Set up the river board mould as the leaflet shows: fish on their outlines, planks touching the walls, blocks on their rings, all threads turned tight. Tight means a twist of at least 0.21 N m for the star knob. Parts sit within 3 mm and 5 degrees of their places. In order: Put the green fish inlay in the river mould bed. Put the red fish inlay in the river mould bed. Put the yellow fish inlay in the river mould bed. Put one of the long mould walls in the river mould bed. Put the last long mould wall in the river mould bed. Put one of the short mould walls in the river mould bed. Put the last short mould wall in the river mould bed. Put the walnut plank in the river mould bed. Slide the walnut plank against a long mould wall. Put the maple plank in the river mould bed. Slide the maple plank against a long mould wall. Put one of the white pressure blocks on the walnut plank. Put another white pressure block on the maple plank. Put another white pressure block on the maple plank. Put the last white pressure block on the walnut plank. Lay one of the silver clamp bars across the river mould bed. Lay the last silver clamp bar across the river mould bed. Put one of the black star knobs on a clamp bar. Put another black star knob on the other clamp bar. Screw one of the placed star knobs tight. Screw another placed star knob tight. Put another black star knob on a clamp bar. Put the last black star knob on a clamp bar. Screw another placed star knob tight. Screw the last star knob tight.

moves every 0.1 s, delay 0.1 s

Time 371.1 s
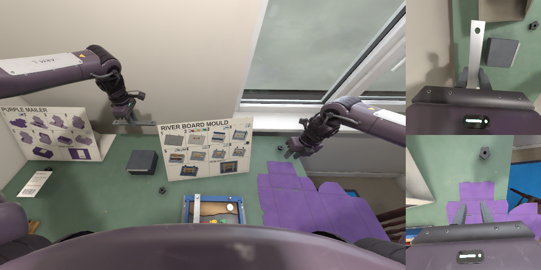C552 R599643327500600500600500498032e624548262 L415616359500600500498500400023e395527288 E500552

L510461478e499474485
L517472464e491479479
L524486451e484491477
L527501445e481501479
L529513444
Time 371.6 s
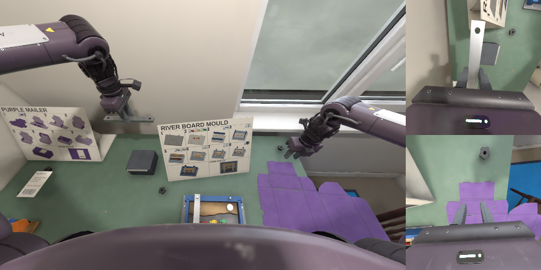C552 R599643327500600500600500498032e624548262 L425601341499600501498501400023e387519276 E500552

L529526444
L529536444
L529540443
L530540443
L529540443
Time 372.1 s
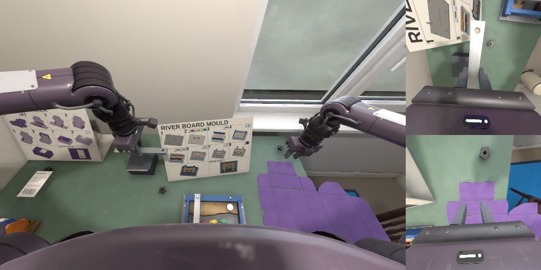C552 R599643328500600500600500498032e624548263 L441619311499600500498500400023e382528275 E500552

L527540446
L524539453
L519538462
L512533475
L506526486e507526513
